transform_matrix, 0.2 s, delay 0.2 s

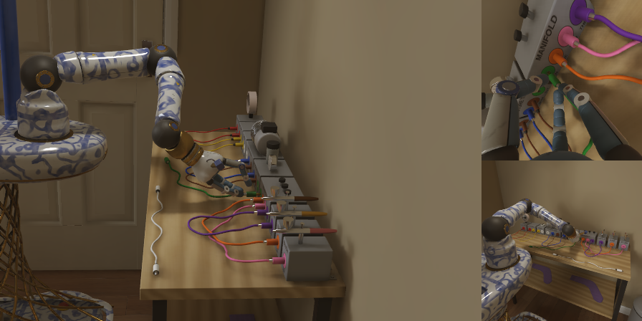R 613 -189 44, 79 -1 -62, -62 3 -79, 17, tips 0 -32 146, -2 3 149, -14 2 148. Base. Camera 421 -1585 660, 13 93 -35, 99 -11 6
matrix: -0.026 -0.618 0.786 0.613 -1.000 0.027 -0.012 -0.189 -0.014 -0.786 -0.619 0.044; gripper: 0.017; thumb: 0.000 -0.032 0.146; index: -0.002 0.003 0.149; middle: -0.014 0.002 0.148
base: 0.000 0.000 0.000

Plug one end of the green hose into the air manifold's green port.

matrix: -0.022 -0.619 0.785 0.618 -1.000 0.024 -0.009 -0.186 -0.013 -0.785 -0.619 0.040; gripper: 0.016; thumb: 0.000 -0.032 0.145; index: -0.012 0.000 0.144; middle: -0.003 0.002 0.144
